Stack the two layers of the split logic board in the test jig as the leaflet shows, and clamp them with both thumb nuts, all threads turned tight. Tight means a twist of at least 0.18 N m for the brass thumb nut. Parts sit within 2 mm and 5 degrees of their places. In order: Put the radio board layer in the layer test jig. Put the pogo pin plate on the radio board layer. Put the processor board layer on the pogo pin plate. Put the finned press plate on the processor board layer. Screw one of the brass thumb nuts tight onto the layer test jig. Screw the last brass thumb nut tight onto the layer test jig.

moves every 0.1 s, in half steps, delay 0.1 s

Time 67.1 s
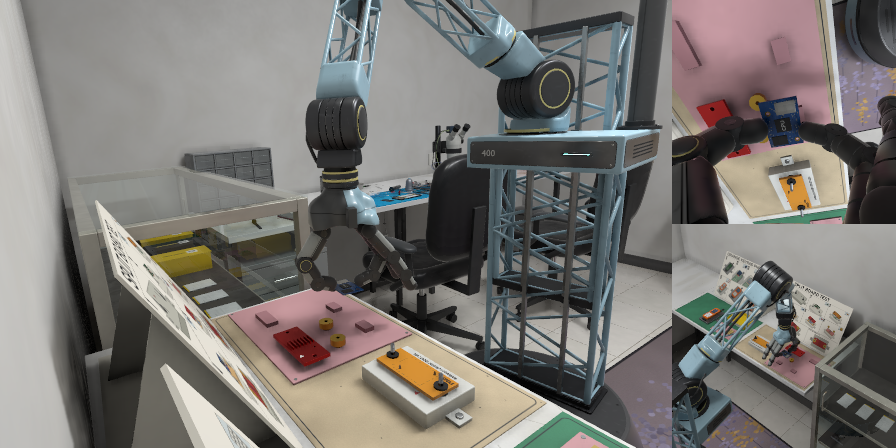C514 R499573422500600501597500525031t500471658i530608669m500525660r470608670e529417494

R544504407
R544504407499496498500
R544502407500494500500
R542502407498494501500
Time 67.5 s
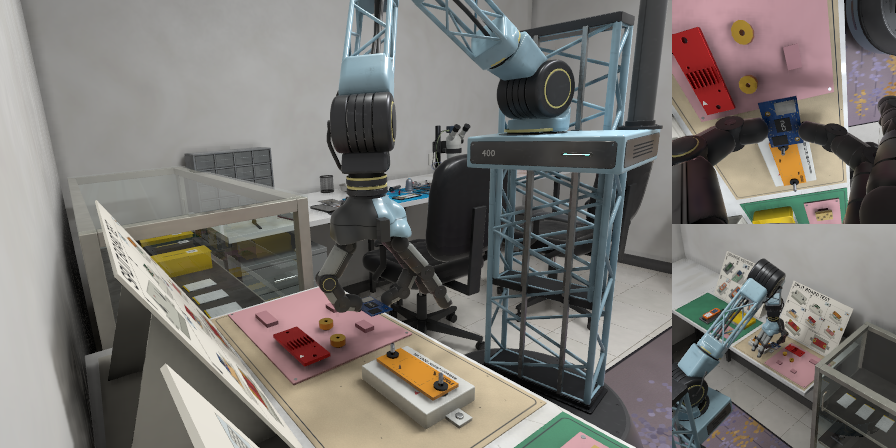C514 R509574401501600501596499529031t500471658i530608669m500525660r470608670e532421480

R543502409498496501500
R539504416500496500500
R533512433
R525522449
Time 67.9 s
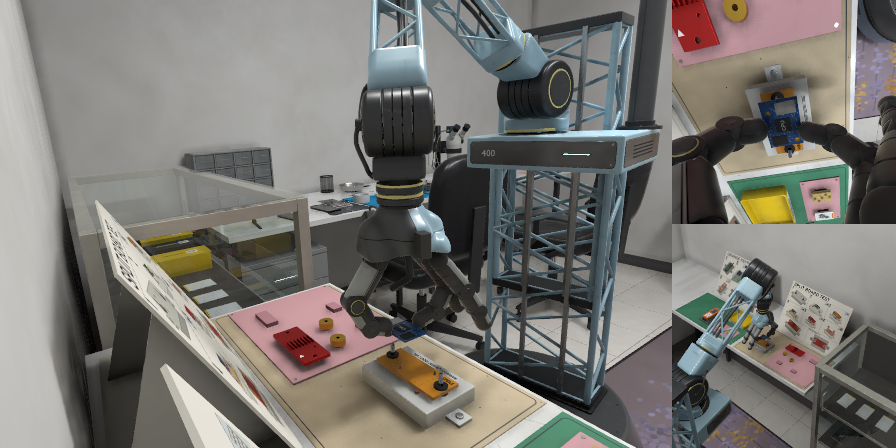C514 R518574382501600501595499532031t500471658i530608669m500525660r470608670e535426467

R515534471
R503538489
R501534498
R500522500
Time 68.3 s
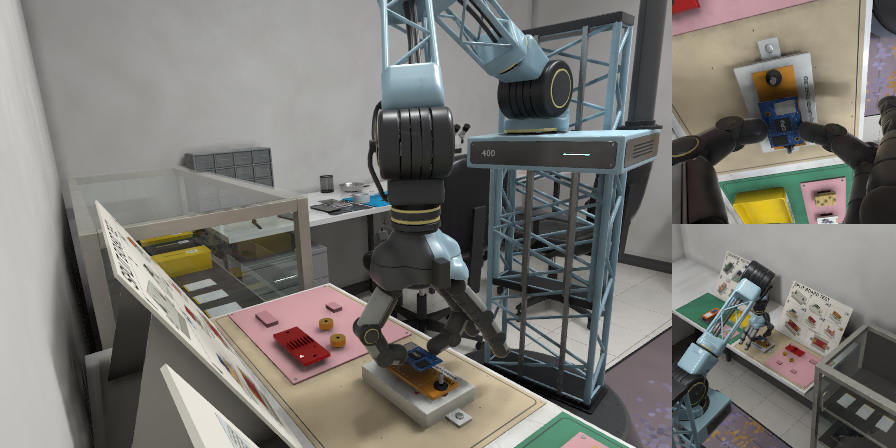C514 R520581377501600501595499532031t500471658i530608669m500525660r470608670e536433460

hold
hold
hold
R500504500
R500504500
